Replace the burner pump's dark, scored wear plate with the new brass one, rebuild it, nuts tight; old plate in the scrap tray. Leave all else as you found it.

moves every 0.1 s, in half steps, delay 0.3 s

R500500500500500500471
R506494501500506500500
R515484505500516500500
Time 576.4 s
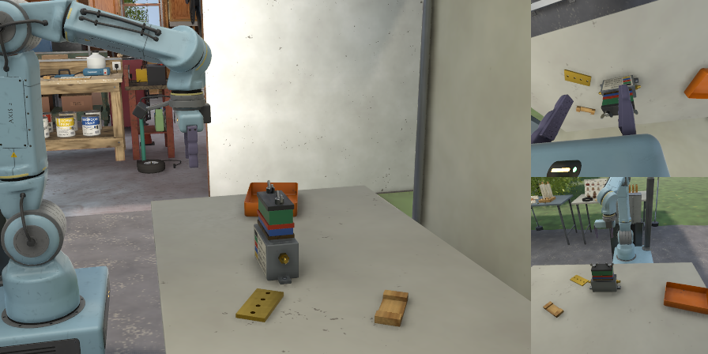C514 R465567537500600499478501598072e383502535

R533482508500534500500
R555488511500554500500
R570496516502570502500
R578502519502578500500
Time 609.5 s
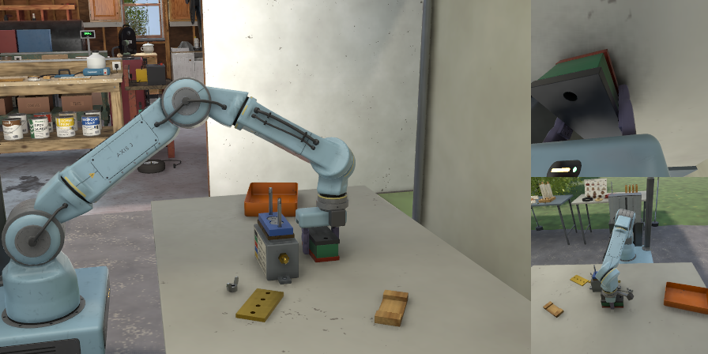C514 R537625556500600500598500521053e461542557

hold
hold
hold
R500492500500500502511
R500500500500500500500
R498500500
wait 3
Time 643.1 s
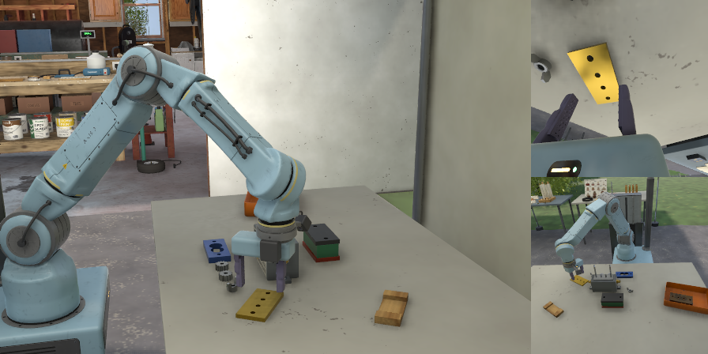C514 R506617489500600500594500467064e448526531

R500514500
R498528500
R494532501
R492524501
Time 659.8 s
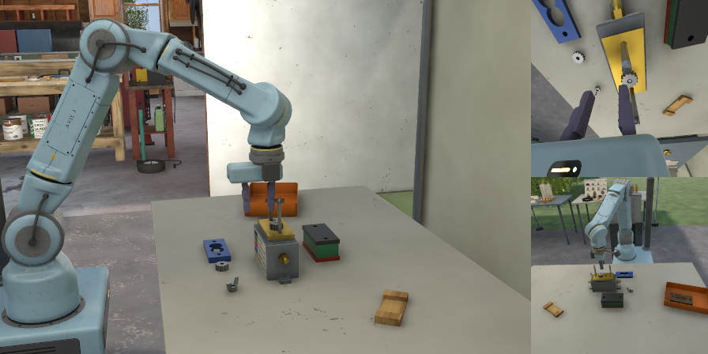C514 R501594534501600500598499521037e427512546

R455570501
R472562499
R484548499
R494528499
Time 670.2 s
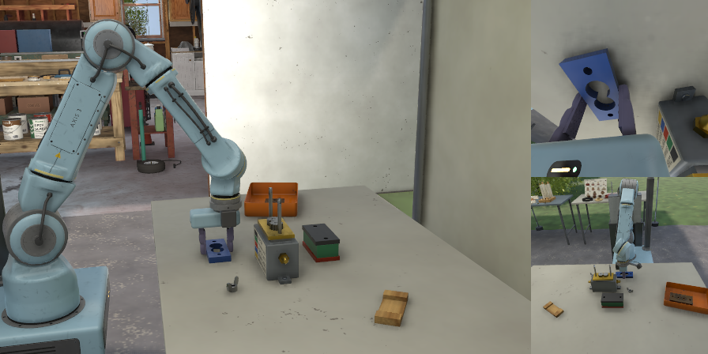C514 R480624557500600500598500521047e424512555

R507430497
R513410492
R523400486
R532400479
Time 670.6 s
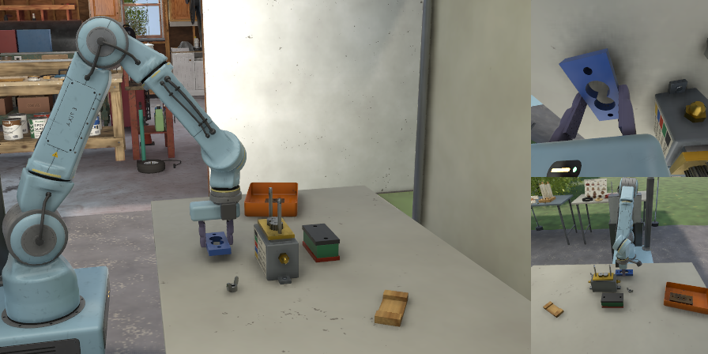C514 R480618557500600501598499521047e422511554

R543406473
R550408468
R561418463
R567430460
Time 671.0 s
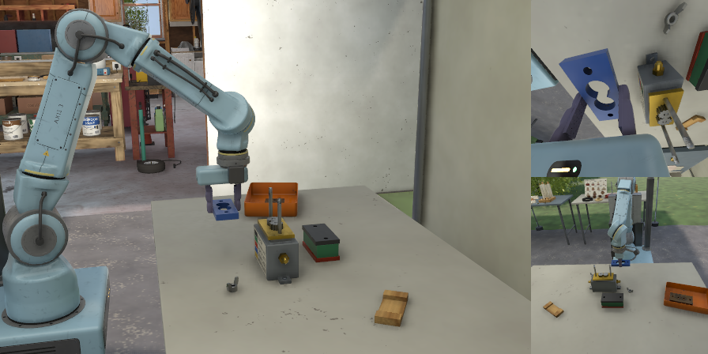C514 R486597553500600500598500521047e414507550

R574444456
R577462452
R563496460
R543524475
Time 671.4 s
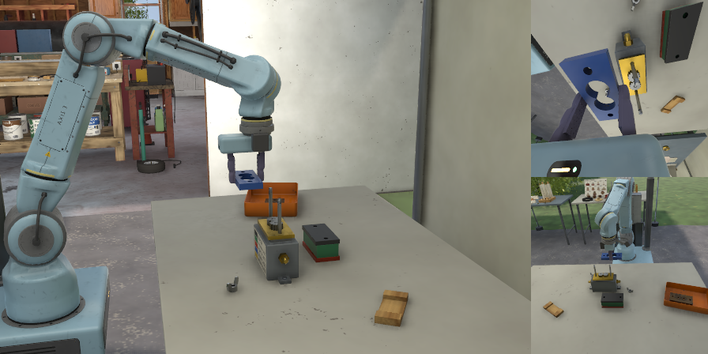C514 R500580545500600500598500521047e418509548

R520532487
R507526495
R500514500
hold
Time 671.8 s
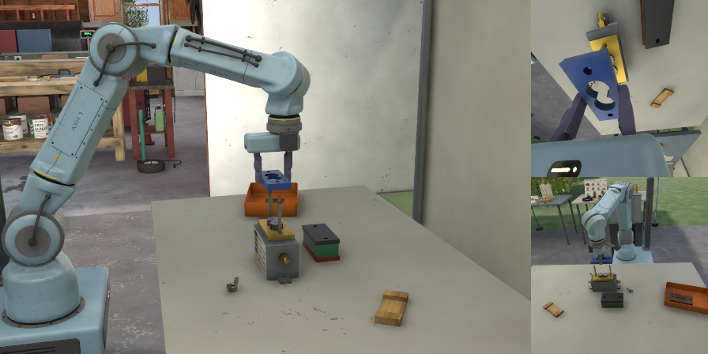C514 R512581537500600500598500521047e431515547

hold
hold
hold
R498498500
R498500500
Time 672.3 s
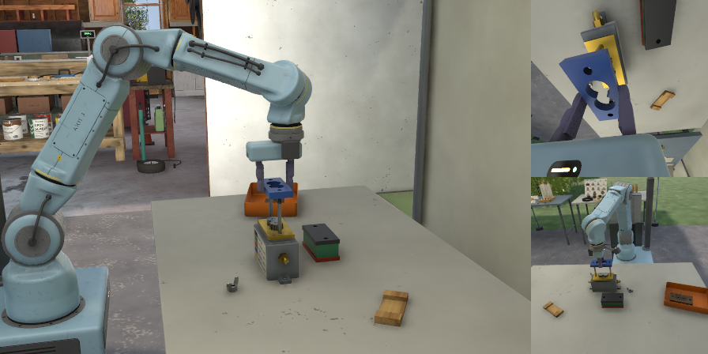C514 R512584537500600500598500521047e432515548

R498504500
R500506500
R500506500
R500506500
R498508500
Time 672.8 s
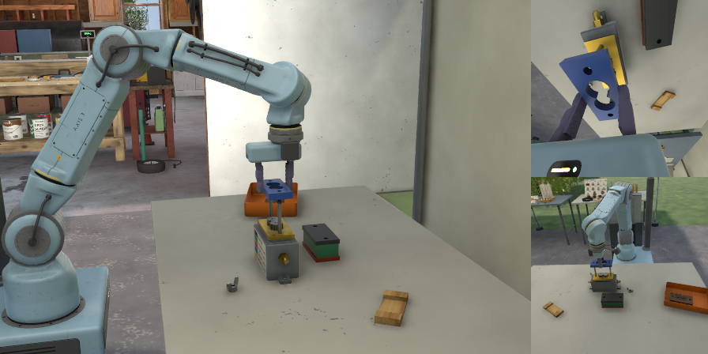C514 R512585537500600500598500521047e432515548

R498508500
R500506500
R500506500
hold
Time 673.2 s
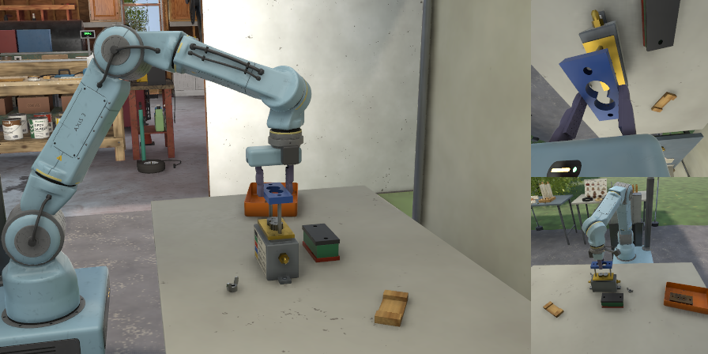C514 R512587537500600500598500521047e433516548

hold
hold
R500510500
R500522500
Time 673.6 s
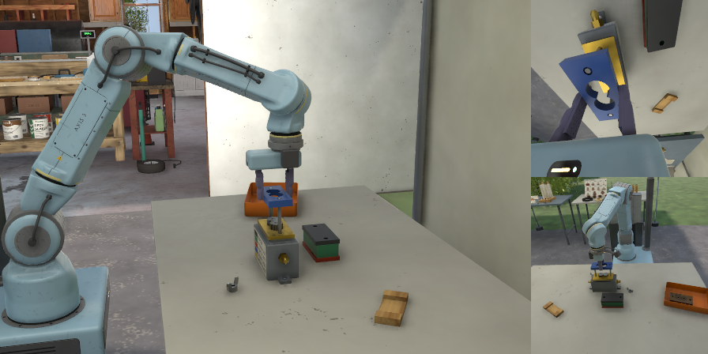C514 R512588537500600500598500521047e433516548

R500530500
R500530500
R500532500
R500530500
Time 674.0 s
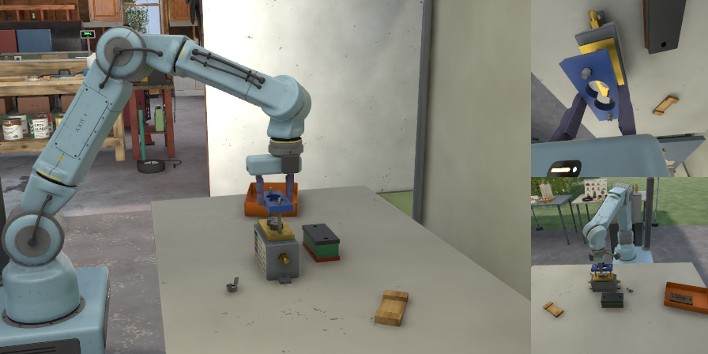C514 R512591537500600500598500521047e434516548

R500524502
R498520502
R498518500
R500516500
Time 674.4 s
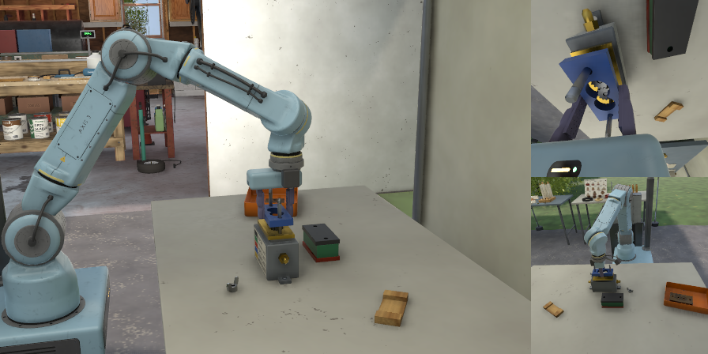C514 R512599537500600500598500521047e436518548

R500508500500500502500
hold
R500500500
hold
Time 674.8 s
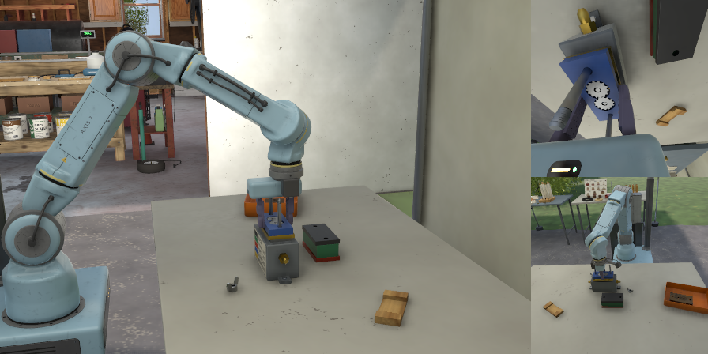C514 R512603537500600500598500521047e437518549

R500502500500500500511
hold
hold
hold
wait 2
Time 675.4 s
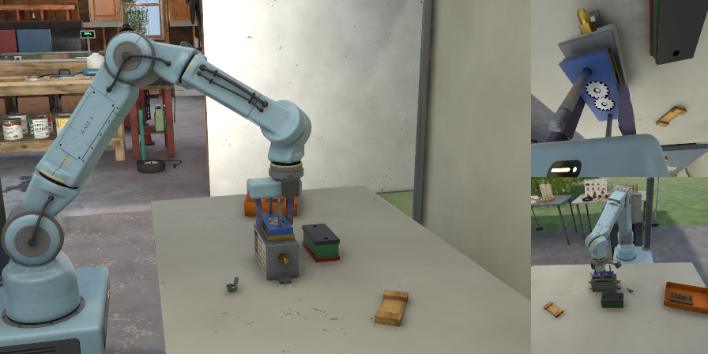C514 R512603537500600500598500521056e438519549

R500498500
R504490501
R508476501
R508454503
R509434506500500500506
R520420515
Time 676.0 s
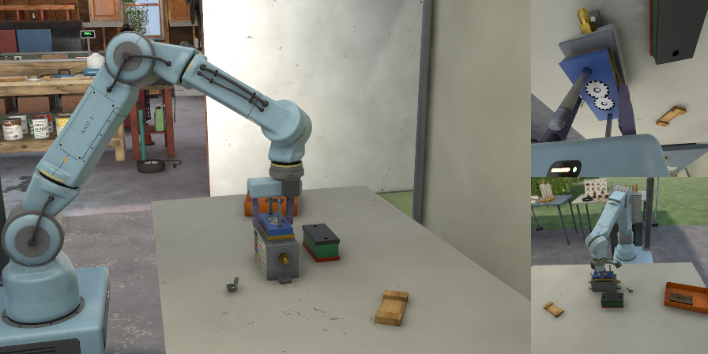C514 R513602537500600500598500521058e438519549

R534422526
R550446539
R563478547
R570516552
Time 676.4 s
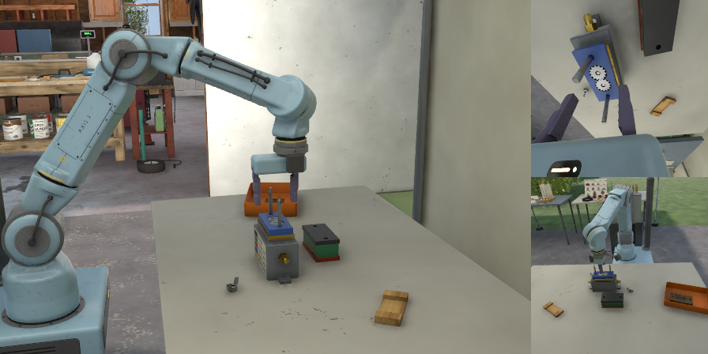C514 R515588539500600500598500521064e436518549

R565546549
R556570542
R542582529
R529586521
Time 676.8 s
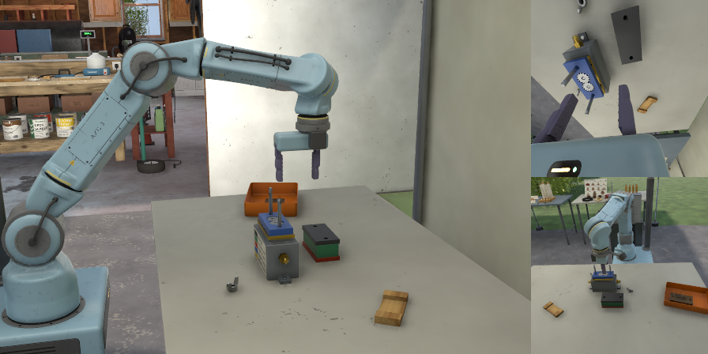C514 R528582549500600500598500521064e446525552

R516580513
R507562505
R504542503
R500520502
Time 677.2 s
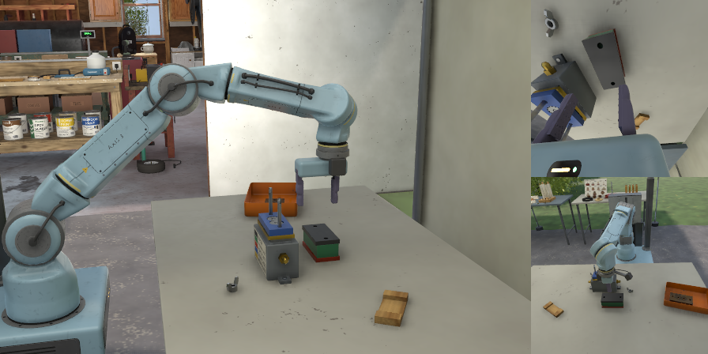C514 R537599556500600500598500521064e456536556

hold
hold
hold
R500518500
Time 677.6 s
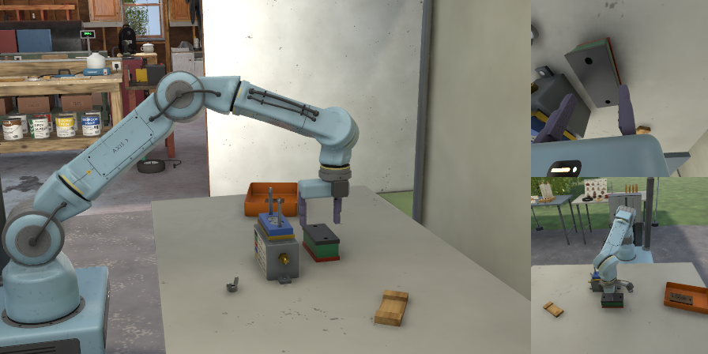C514 R538609557500600500598500521064e459539557

R502538500
R502554500
R500556500
R496550497
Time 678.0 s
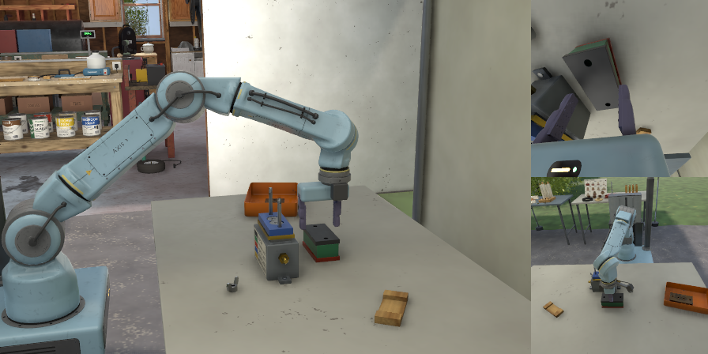C514 R538612557500600500598500521064e459539558

R494536499
R494518499
hold
hold
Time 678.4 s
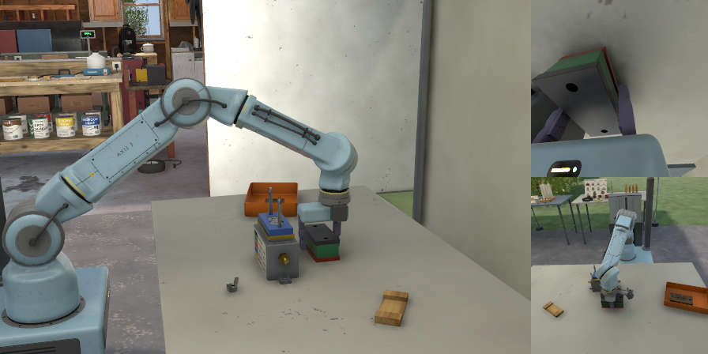C514 R538623556500600500598500521064e461542558

R500500500500500500495
hold
hold
hold
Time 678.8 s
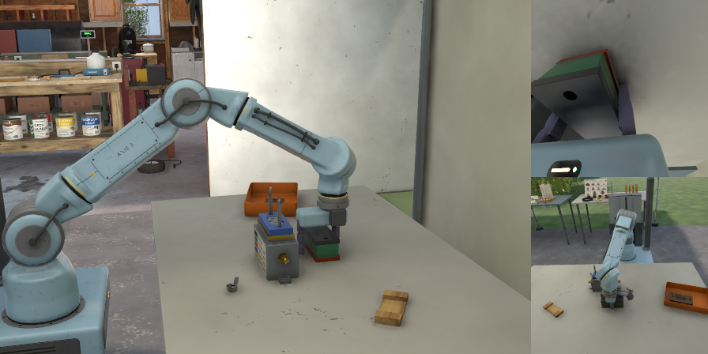C514 R538625556500600500598500521064e461543559

R500500500500500500484
hold
hold
hold
